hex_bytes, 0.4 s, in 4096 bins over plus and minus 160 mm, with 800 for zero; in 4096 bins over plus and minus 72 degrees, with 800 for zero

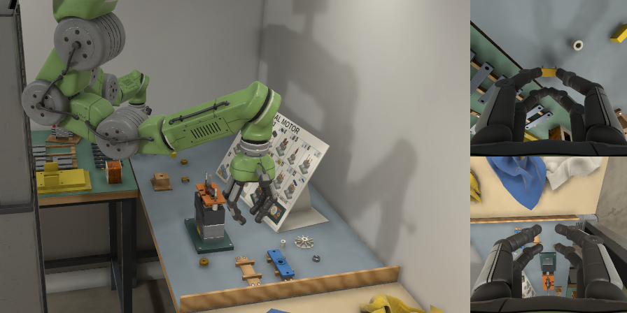R 70 628 1077, 0 100 0, -96 0 -29, 20, tips 18 -18 147, 18 18 146, -18 18 147, -18 -18 147. L -304 868 1915, 0 100 0, 90 0 -43, 19, tips 18 17 146, 18 -17 147, -18 -5 145, -18 6 145. Base. Camera 1703, 3 42 91, 100 -7 0

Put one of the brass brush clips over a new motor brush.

800800800800800800D6F8008008008008008008008008008008008007AFB0D5EB80A7FC79CF7D800800800800800800800800800800800800800800800
